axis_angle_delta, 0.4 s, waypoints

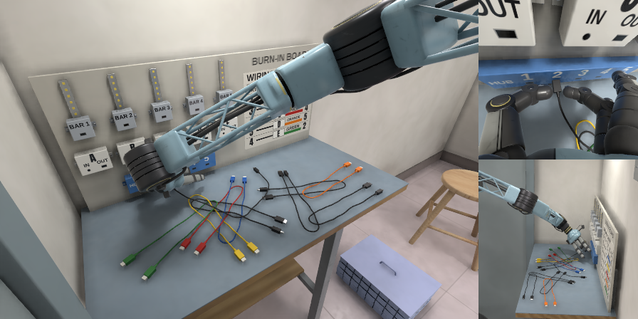R 821 454 60, 77 -3 -64, 6 -99 13, 17, tips 0 -22 157, 30 104 171, 0 18 161, -30 104 172. Camera 146 392 505, 83 -22 -51, -27 -96 -3

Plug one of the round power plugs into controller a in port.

position: -0.7 -0.2 0.8; rotation: 0.07 0.29 0.96 0.5; gripper: 2.1; thumb: 0.0 -0.2 0.0; index: 0.0 1.9 -1.3; middle: 0.0 0.2 -0.1; ring: 0.0 2.0 -1.5
